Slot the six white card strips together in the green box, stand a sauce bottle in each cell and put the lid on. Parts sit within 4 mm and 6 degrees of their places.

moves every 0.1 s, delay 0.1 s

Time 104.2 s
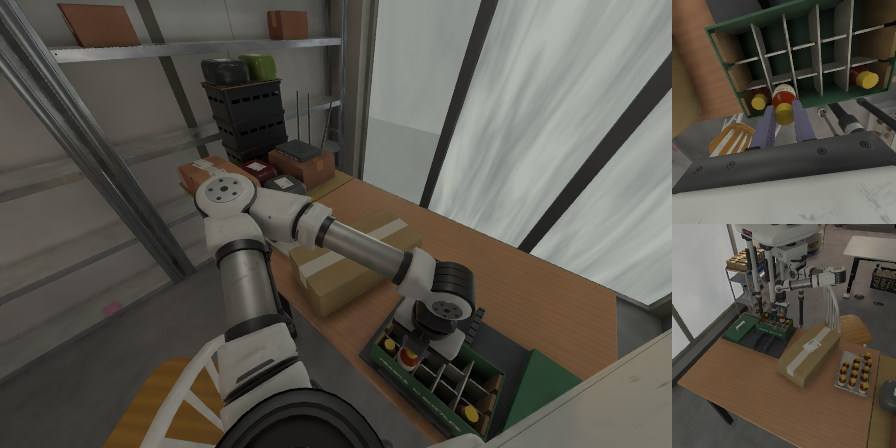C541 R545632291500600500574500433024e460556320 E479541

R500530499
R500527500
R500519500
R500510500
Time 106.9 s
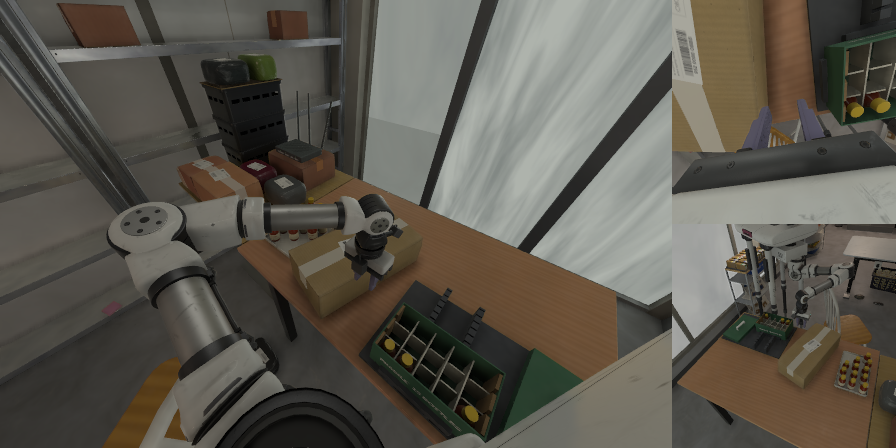C541 R521628335501600499574499433037e436560305 E479541

R474500550
R474500550501500500500
R474500550
R474500550
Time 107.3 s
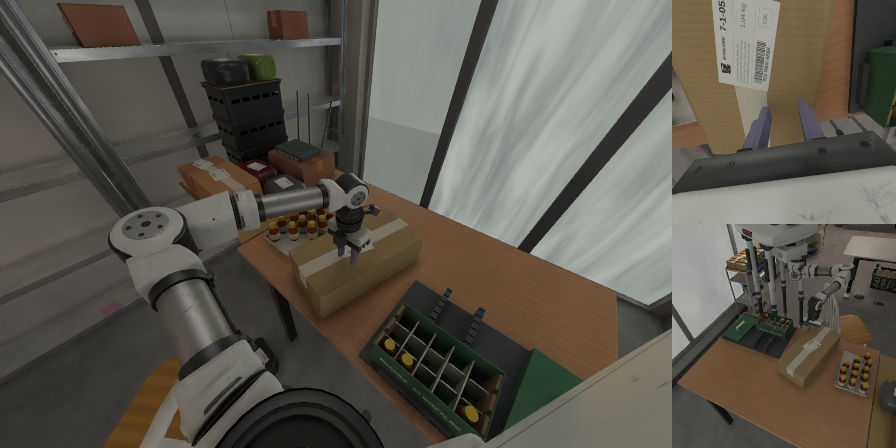C541 R510628356500600499574499432037e436562305 E479541

R474500550
R474500550
R474501550
R474502550
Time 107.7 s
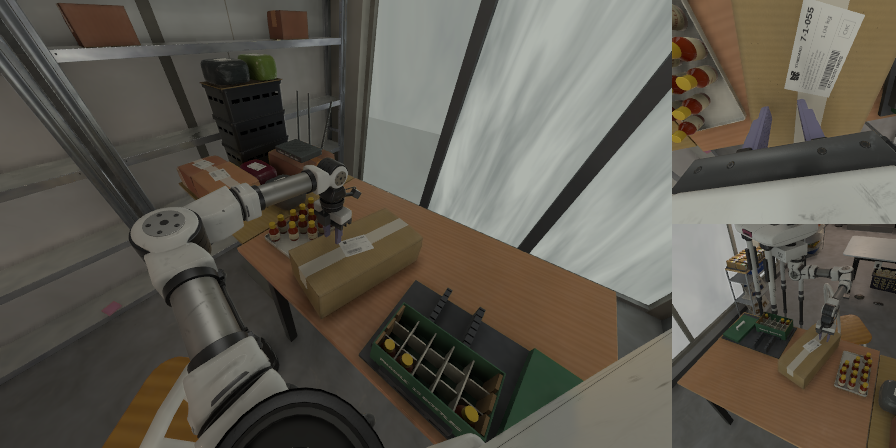C541 R499628376501600499574499432037e440564309 E479541

R474504550
R475506550
R476509549
R476514548
